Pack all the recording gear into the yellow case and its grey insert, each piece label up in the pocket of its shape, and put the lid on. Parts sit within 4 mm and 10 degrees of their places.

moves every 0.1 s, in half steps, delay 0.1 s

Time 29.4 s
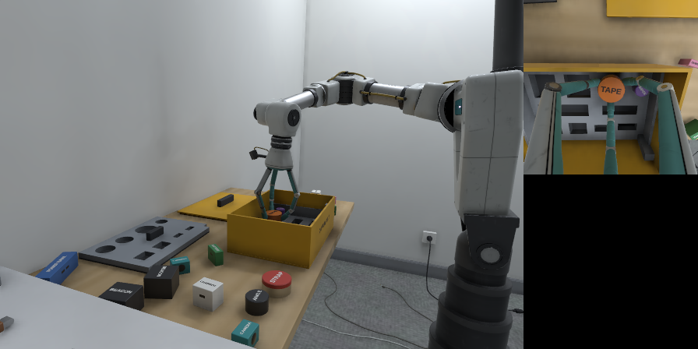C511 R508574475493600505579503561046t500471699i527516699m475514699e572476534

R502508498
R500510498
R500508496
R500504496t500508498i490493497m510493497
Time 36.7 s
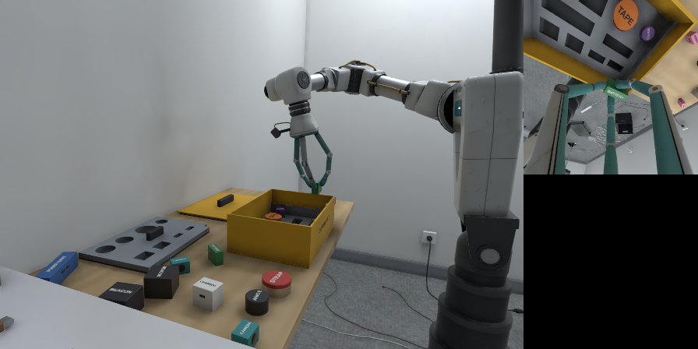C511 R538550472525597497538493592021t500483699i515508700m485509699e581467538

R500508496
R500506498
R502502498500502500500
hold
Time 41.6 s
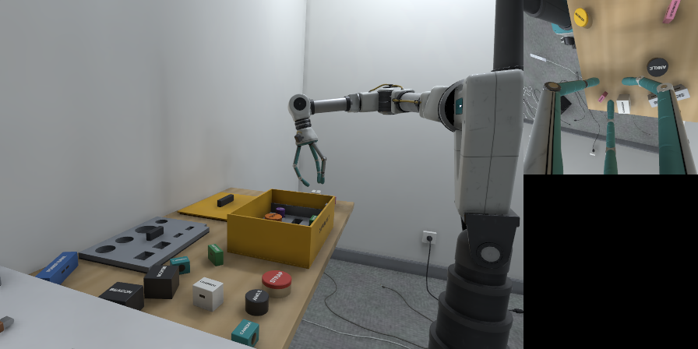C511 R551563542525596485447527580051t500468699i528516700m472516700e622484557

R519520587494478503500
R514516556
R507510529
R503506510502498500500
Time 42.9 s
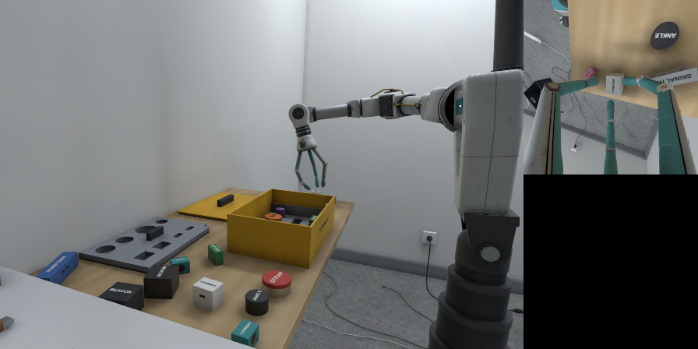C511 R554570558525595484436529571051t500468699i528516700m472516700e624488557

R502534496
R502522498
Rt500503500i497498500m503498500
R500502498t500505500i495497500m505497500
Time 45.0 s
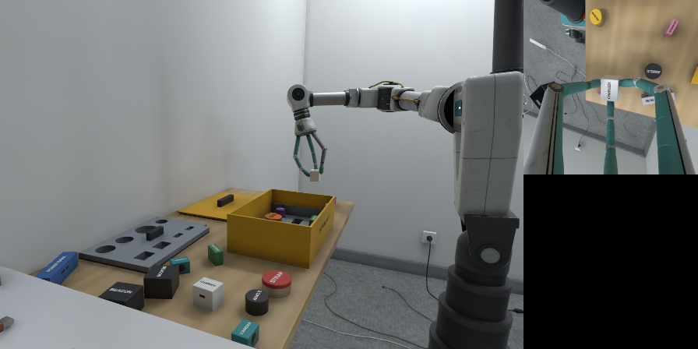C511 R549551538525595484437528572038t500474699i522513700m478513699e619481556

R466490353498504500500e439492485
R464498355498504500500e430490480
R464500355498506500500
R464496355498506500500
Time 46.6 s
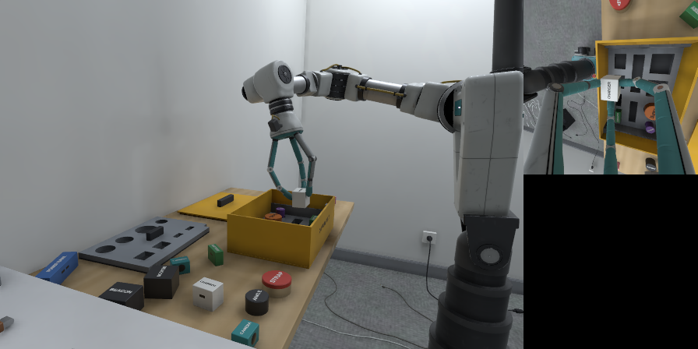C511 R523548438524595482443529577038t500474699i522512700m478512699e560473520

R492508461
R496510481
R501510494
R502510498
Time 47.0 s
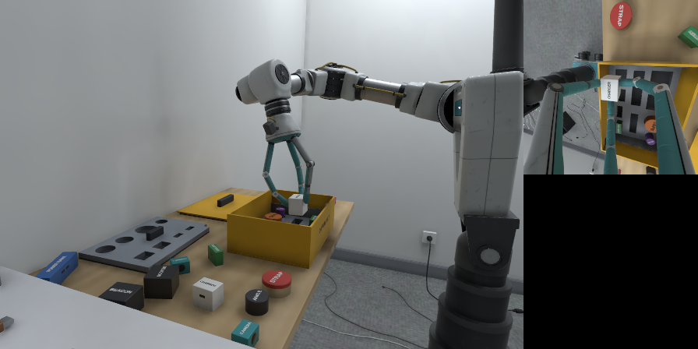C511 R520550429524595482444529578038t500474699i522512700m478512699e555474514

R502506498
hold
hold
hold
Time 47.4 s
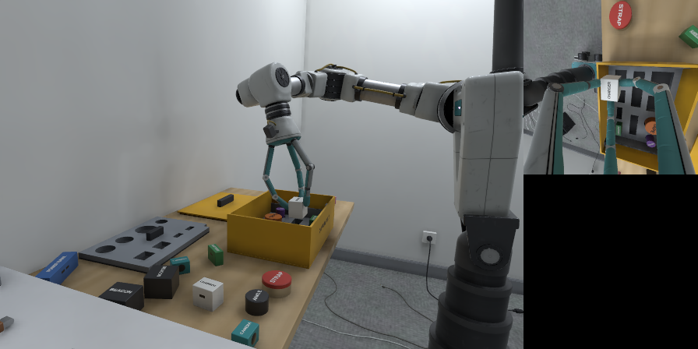C511 R520551429524595482444529577038t500474699i522513700m478512699e555474514

R502508498500500502500
R502520498498500504500
R504546498497500506500
R502566498497500508500
R502580500497500506500e501542512
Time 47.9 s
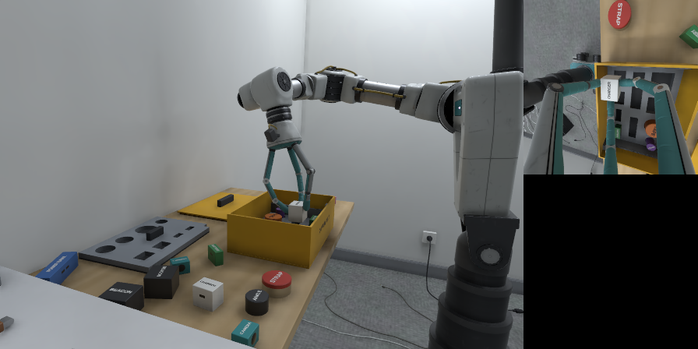C511 R520555429522596481443528577038t500474699i522512700m478512699e555476516

R502580498e497540506
R502572498
R502560496
R500544498
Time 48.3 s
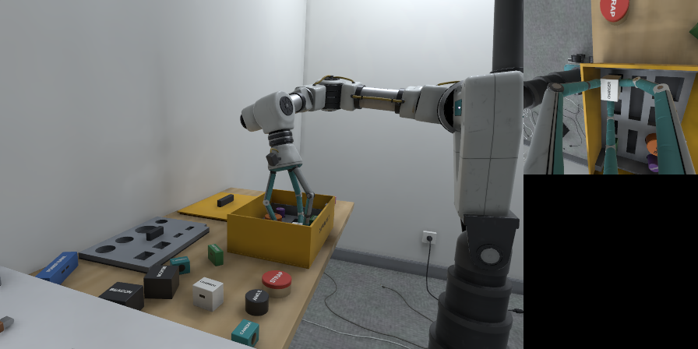C511 R520569429520596480442528577038t500474699i522513700m478512699e555483517

R500532498
R500518498m507494498
R502510498
hold
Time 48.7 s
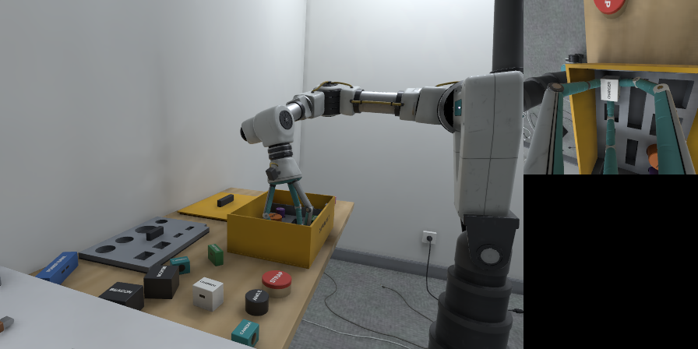C511 R520576429520596480442528577038t500474699i522513700m478512699e554487516

R502500498
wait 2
Rt500503499i496497499m504498499
Rt500500499i500500501m500500501
Rt500499500i501501500m499500500
Rt500499500i502501500m499501500
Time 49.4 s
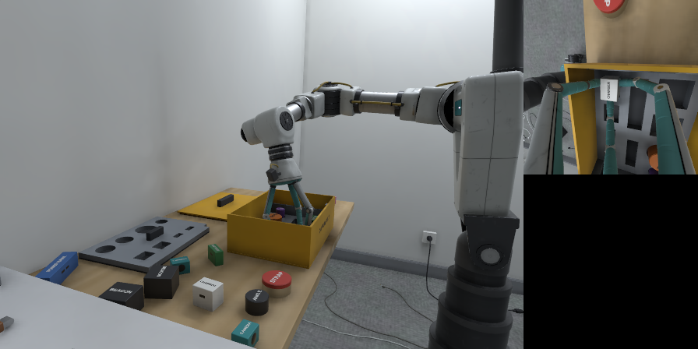C511 R520576429519596480442528577039t500473699i522512699m477512700e554487517

Rt500498500i502501500m498501499
Rt500498500i503502500m497502500
Rt500497500i504503500
Rt500499500i505503500
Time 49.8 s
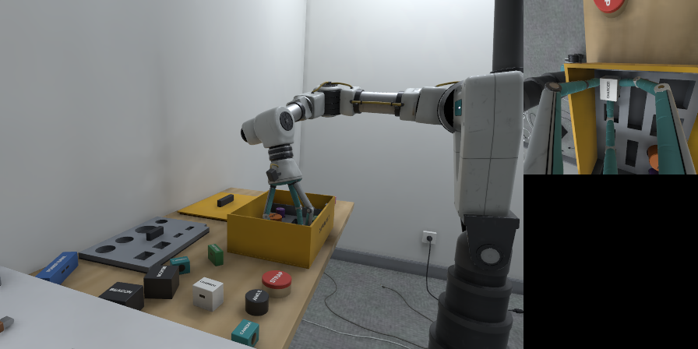C511 R520576429519596480442528577043t500470699i522512699m475513699e554487517

R500496496i505503501
R500488496t500501500i504503501
R500466498
R500436498m499501500
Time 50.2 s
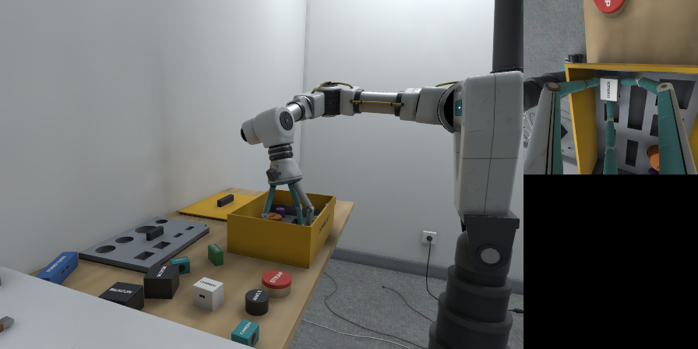C511 R520576429519596480442528577048t500469699i527515699m474514700e554487516

R500410498i499500500
R500398498t500499500m499501500e510444501
R502406498m500501500
R502420496
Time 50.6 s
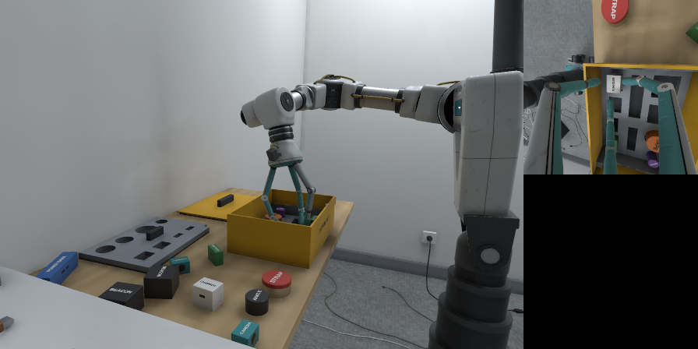C511 R520563429519596480442528577049t500469699i527516699m473515700e556480517

R502444496
R500466496
R500482498
hold
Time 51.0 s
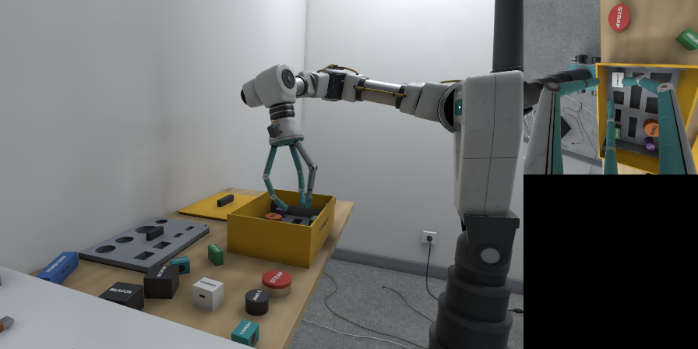C511 R520552429519596480442528577050t500469699i527516699m473515700e557474517

hold
hold
hold
B502506500
B505516500
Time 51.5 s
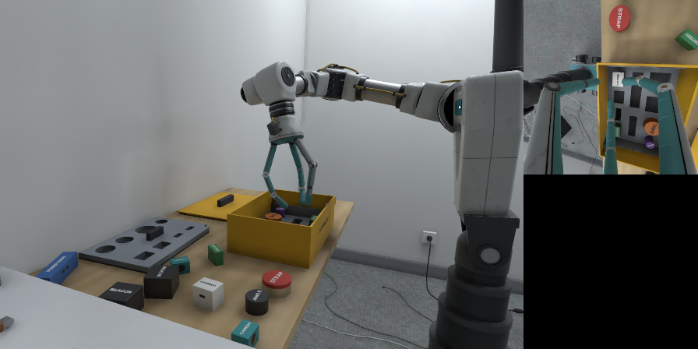C511 R520551429519596480442528577050t500469699i527516699m473515700e557474517

B509528500
B512539500
B515549500
B517555500
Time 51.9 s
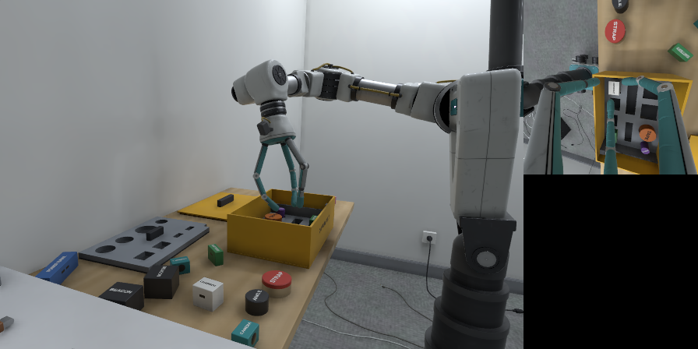C511 R513551422519596479442528577050t500469699i527516699m473515700e548474507

B519559500
B520561500
B520560500
B519558500
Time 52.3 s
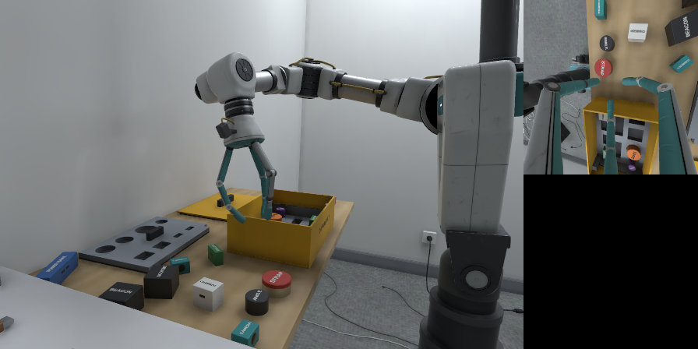C511 R494551401520596480442528577050t500469699i527516699m473515700e530474488

B517554500
B515548501
B513539501
B510529500
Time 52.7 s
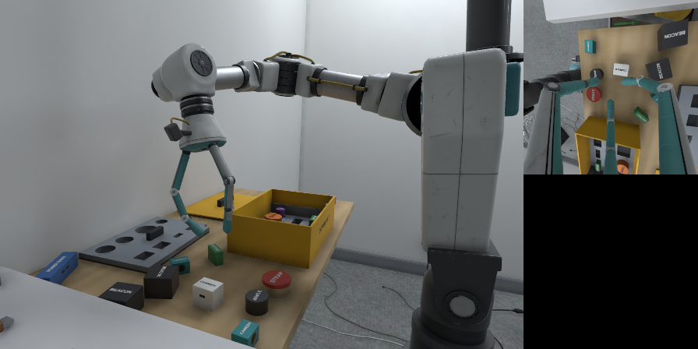C511 R477551383520596480442528577050t500469699i527516699m473515700e514474472

B506518500
hold
hold
hold
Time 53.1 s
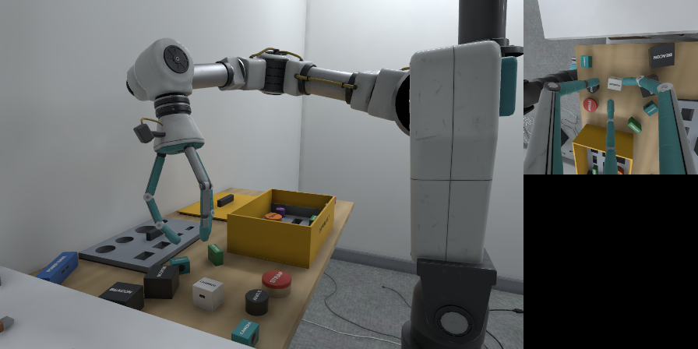C511 R470551376520596480442528577050t500469699i527516699m473515700e508474466

hold
hold
Rt500499501i501500500m499501500 B500500500
R498500498502504500500t500493501i506503500m494504500
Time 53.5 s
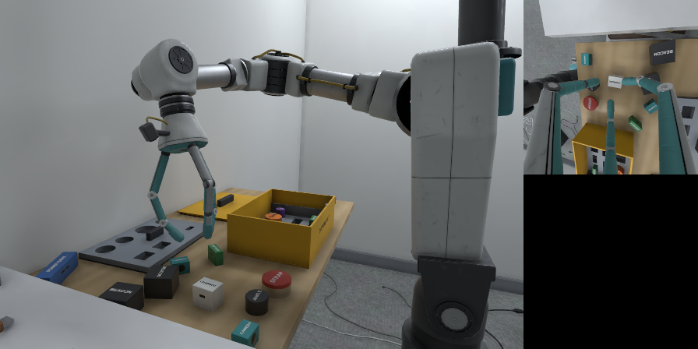C511 R471551378519596479442528577050t500469699i527516699m473515700e508474466

R496502500502512500500t500489500i510505500m490506500
R489508505504528498500
R481516510508546499500
R468526517510564497500
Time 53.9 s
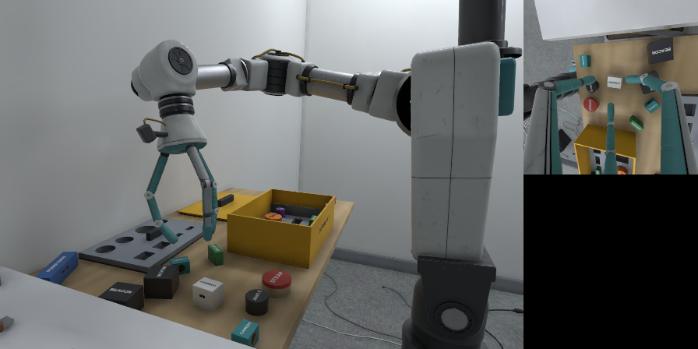C511 R470551378518596479448527581069t500458699i536520699m465521700e508474466

R457532523510576497500
R449538529510582497500e505498507
R447538528508584497500e506492505
R451536527506584497500
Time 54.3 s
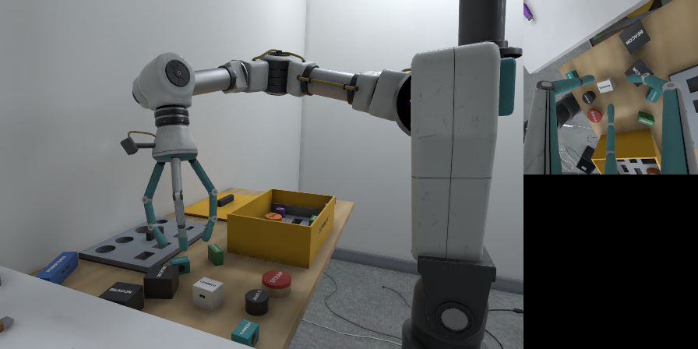C511 R463557382512597479487523596072t500457699i537521699m463521700e509473467

R455534523504582496500
R464530520504572498500
R474526515502558498500
R483520508502536500500
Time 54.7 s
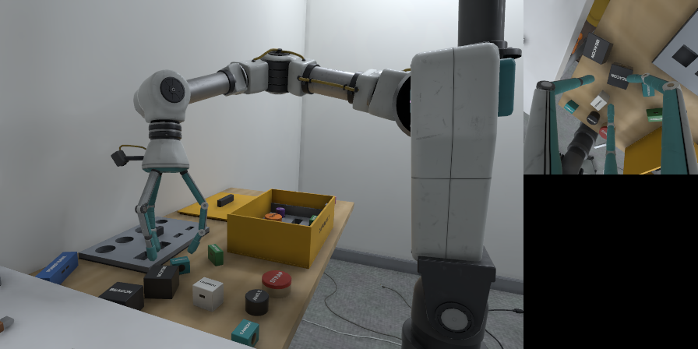C511 R454564387504598478535519592072t500457699i537521699m463521700e509472467

R492516503500520500500
R496510500
R498506498
R500502498
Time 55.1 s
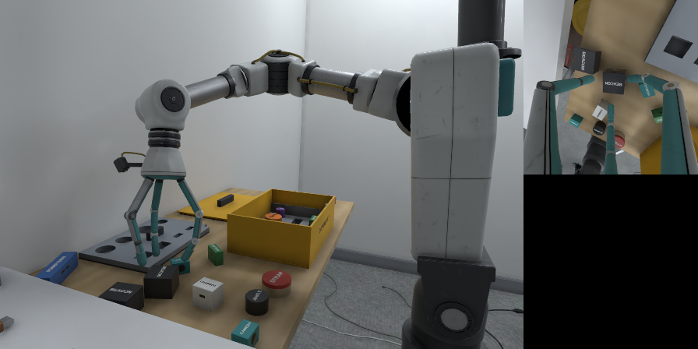C511 R451567389500598478550519585072t500457699i537521699m463521700e509473468

hold
R502500496
hold
hold
hold
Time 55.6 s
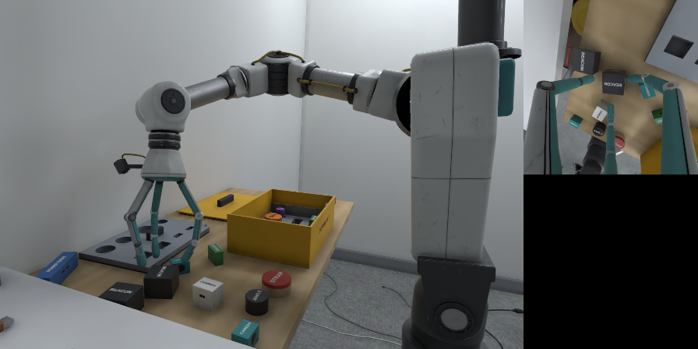C511 R451568389500598478550519585072t500457699i537521699m463521700e509473468

R500506496
R502514496502502500500
R502528496502504500500
R502538498
R504540498500504500500
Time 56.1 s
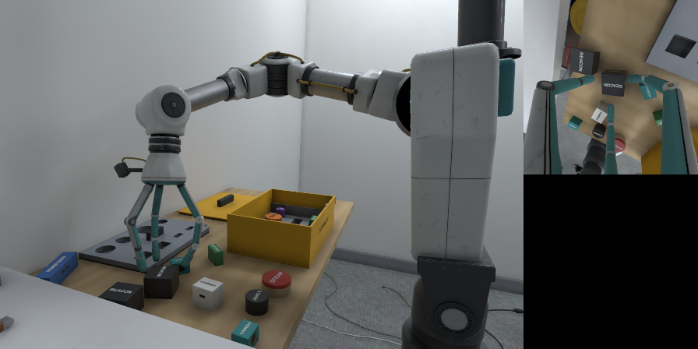C511 R451570388500598479551518584072t500457699i537521699m463521700e509474467

R502534498
R502522498
Rt500503500i497499500m502498500
R500502498t500505500i496498500m504497500
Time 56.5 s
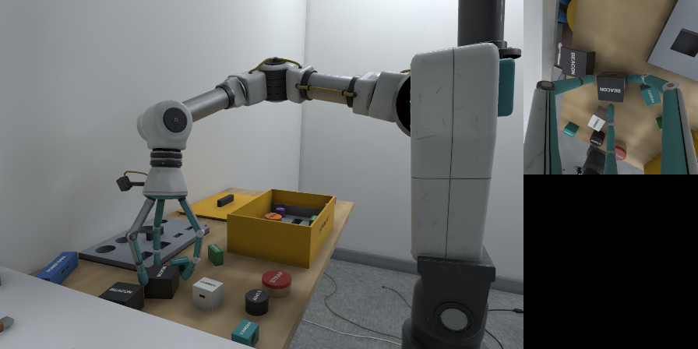C511 R452577388500598479552518583072t500457699i537521699m463521700e508478467

Ri496498500m504497500
Rt500505500i496498500m505498500
Rt500505500i496498500m505498500
Rt500500501i496497500m505498500
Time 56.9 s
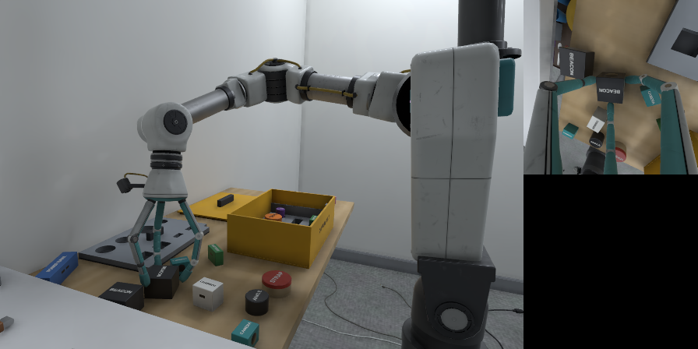C511 R452577388499598479552519583062t500462699i533519699m468518700e508478467

Rt500499500i500499500m505497500
Rm505497500
Ri501500500m505497500
Rm501499500
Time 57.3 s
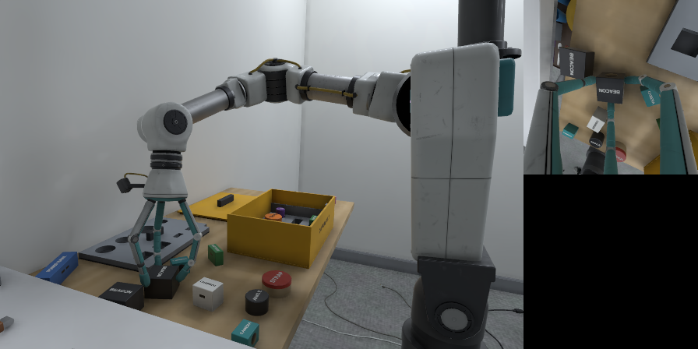C511 R452577388499598479552519583057t500462700i532519700m474515700e508478467

Rt500505499i494496499m505497498
Rt500509499i488493498m510494497
hold
R502492498t500508498
R502480498
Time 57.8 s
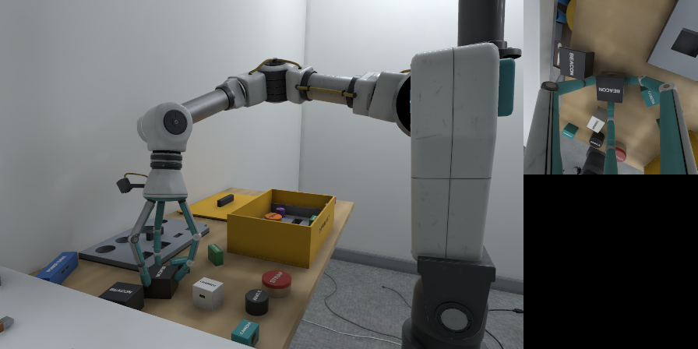C511 R452577388499598479552519583053t500464699i531518700m476514699e508478467

R509450507
R520418520500502500500t500507499i490493497e533452526
R541386547500508500500
R561372571500514500500
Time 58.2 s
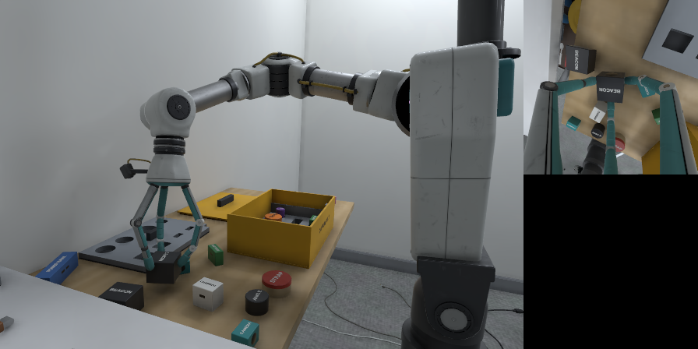C511 R454568391499598479553519583053t500464699i531518699m476514699e510474469

R580384593500520500500
R591410605500524500500e629456589
R595446609500530498500e633476585
R596472611500532498500e638494580
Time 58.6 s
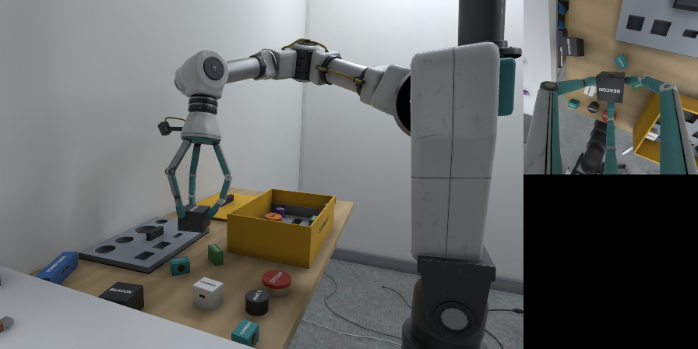C511 R467549408495598479563520575053t500464699i530518699m476514699e529462483

R594488611500530498500e641512574
R595496609500526498500e644524566
R587498602500522498500e637530553
R579498591502516498500e626532542
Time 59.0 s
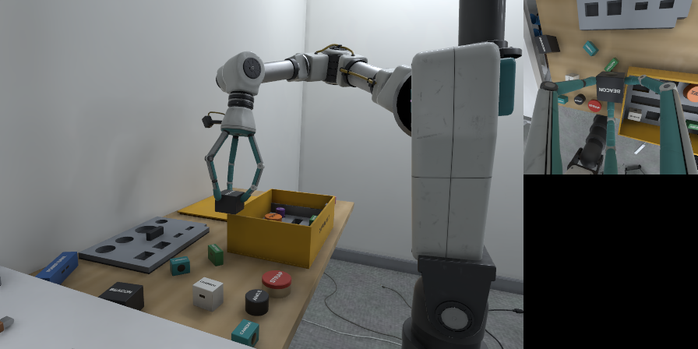C511 R483547428492597479575520563053t500464699i530518699m476514699e554463497

R561500569502510498500e596528527
R543502549
R525506525
R511510511
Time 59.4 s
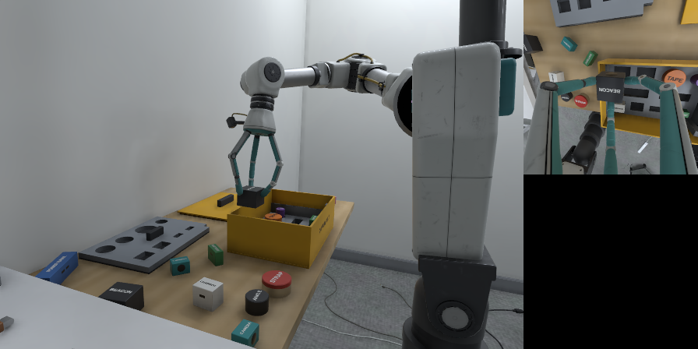C511 R494548440491598480579519558053t500464699i530518699m476514699e573467502

R504510502
R500508498
R500504498
hold
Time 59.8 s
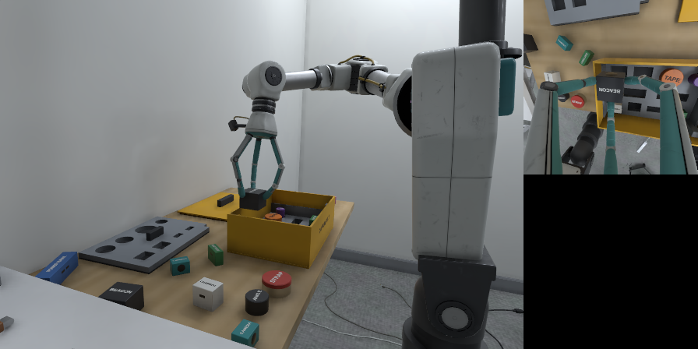C511 R494550441491598480579519558053t500464699i530518699m476514699e575469503

hold
hold
R502508496
R502520496498498500500
R504546496
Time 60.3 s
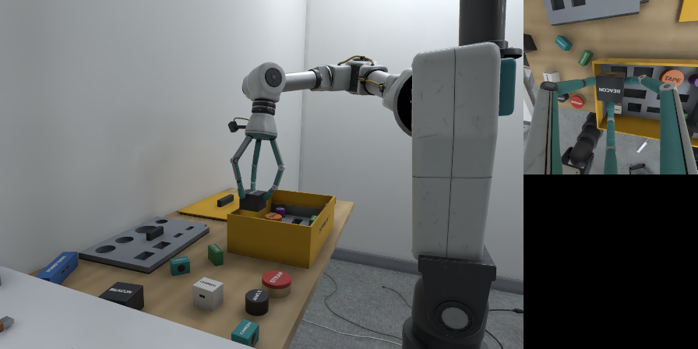C511 R494551441491598480579519558053t500464699i530518699m476514699e575469503

R504566498496498500500
R504580498e495532506
R502580498e490530503
R500572496e490522503
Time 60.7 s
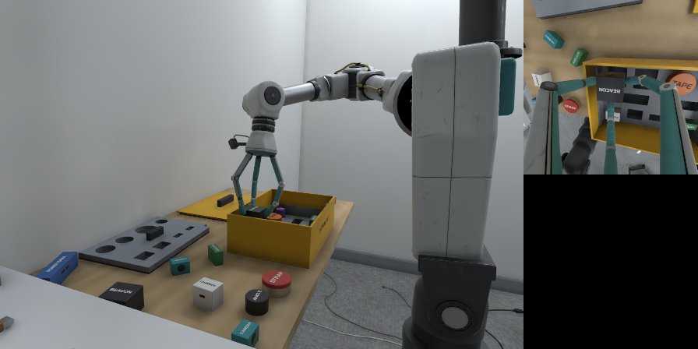C511 R495563441492597478578519559053t500464699i530518699m476514699e574474504

R500560496
R500544498
R500530498
R502516496
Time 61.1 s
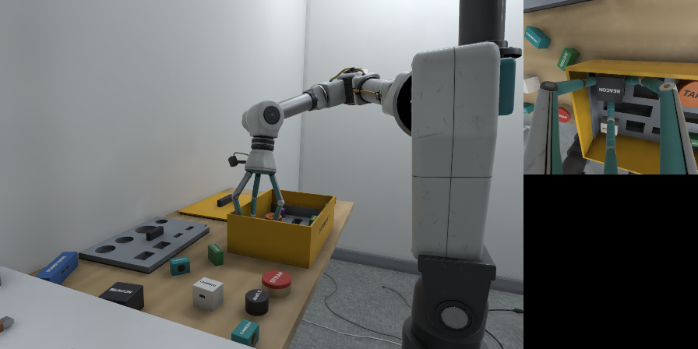C511 R495574441492597478578519559053t500464699i530518699m476514699e571477504

R502508496
hold
hold
hold
R500498498t500504500i495496499m505498499
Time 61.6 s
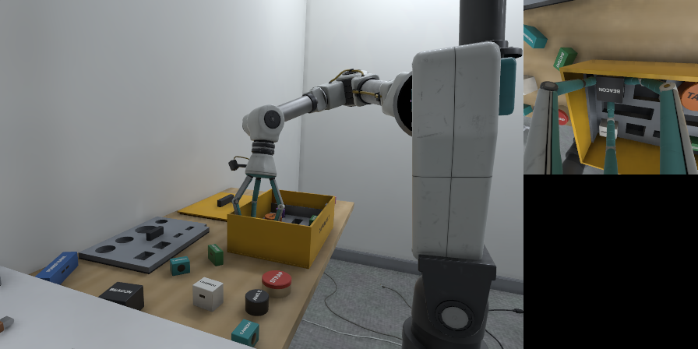C511 R495575441492597478578520559053t500464699i530518699m476514699e571478504

Rt500501500i500500501m500500501
Rt500499500i501501500m499501500
Rt500499500i502501500m499501500
Rt500498500i502501500m498501500
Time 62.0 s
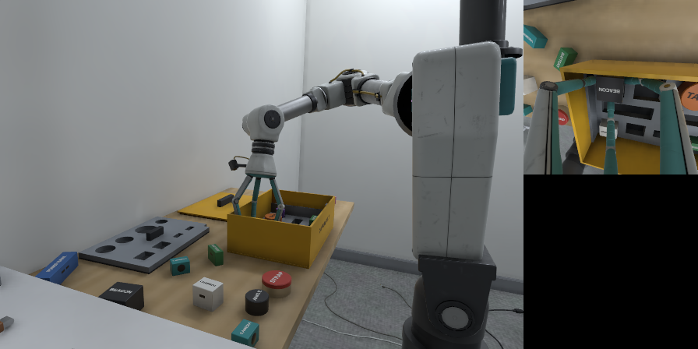C511 R495575441492597478578519559056t500463699i531519699m475515700e570478504

Rt500497500i503501500m498501500
Rt500496499i505502500m497502499
Ri505503500
Rt500496500i505503501m499501500
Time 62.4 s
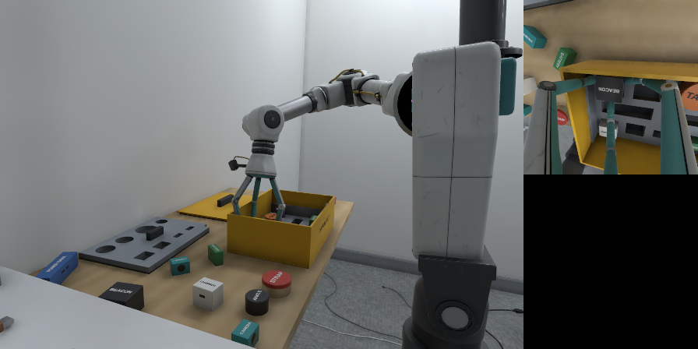C511 R495575441492597479578519559060t500461698i533519699m472516699e570478504

Rt500496501i505503501
R500494496t500495501
R500488496i505503501
R500466496
R498436496t500495500i500501500
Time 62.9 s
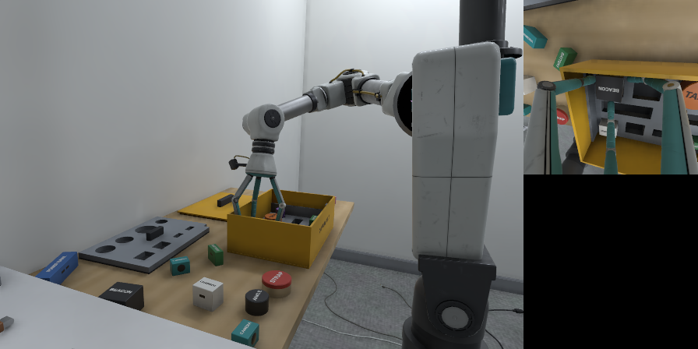C511 R495575441492597479579519559065t500460699i538522700m472517699e571478504

R499410494500498500500t500496500i496498500
R499398490502498498500t500501500m497501500e515464496
R493406471502496498500t500504501i496497500m496502500e491456489
R484430444506492497500t500505501m496502500
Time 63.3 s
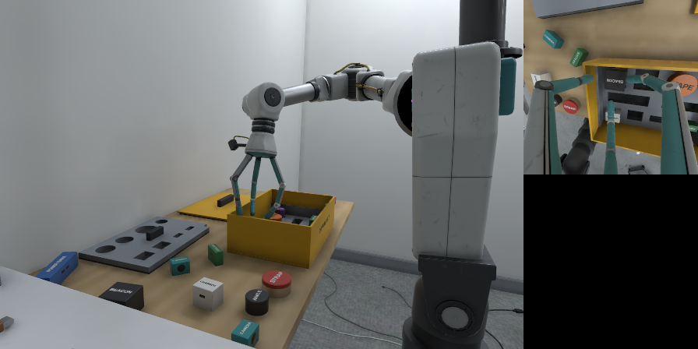C511 R495560440492597479578519559066t500456699i535521700m470517699e573474504

R471460412509484495500t500505500i498499500
R460482385513478493500i495497499m504498499
R456498366513472491500i499500500m499500500e341452428
R453510358515470490500e329456407
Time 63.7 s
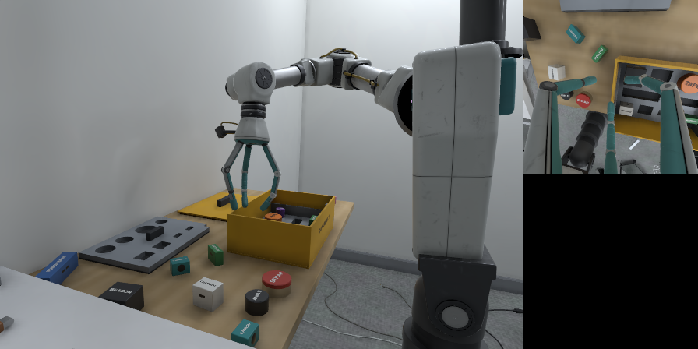C511 R490553426497599484572513568060t500462699i531518699m470518699e558465498

R454522354515470490500e331470391
R454534354513470489500e338492380
R455542356513470489500
R457544362511472489500
